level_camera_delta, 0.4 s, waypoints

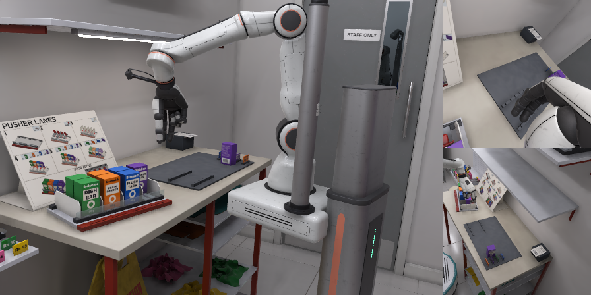R -191 298 1450, 1 99 -16, 12 16 98, 72, tips 21 19 177, 34 113 178, 9 113 178, -14 57 94, -30 55 85. Base. Camera 513, 1 22 98, 100 -5 0

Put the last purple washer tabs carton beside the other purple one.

R573491640505452504499t500500500i500499500m500500500r500500500l500500500 B500500500
